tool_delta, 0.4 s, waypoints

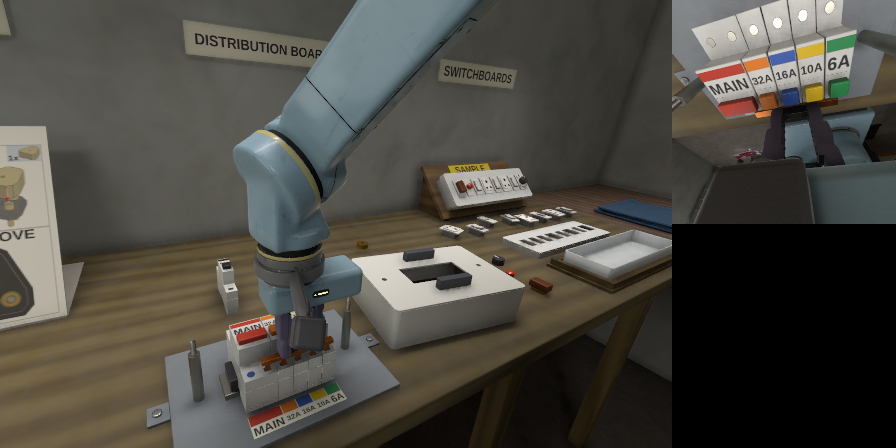R -38 254 296, 0 100 0, 88 0 48, 23. Camera 333, 2 35 94, 100 -6 0

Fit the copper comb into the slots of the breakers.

R500500513500500500478
